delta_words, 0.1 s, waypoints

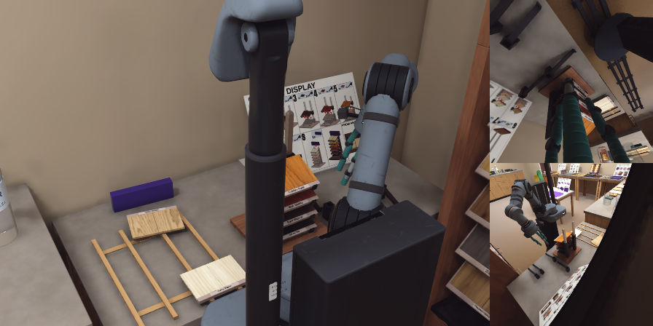R 276 832 1261, -32 95 1, 51 18 -84, 61. Base. Camera 1037, 0 53 85, 100 0 0

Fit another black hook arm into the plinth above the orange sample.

R right 52 down 24 away 27 tipaway 5 ccw 7 tipright 5 close 11 B500501500
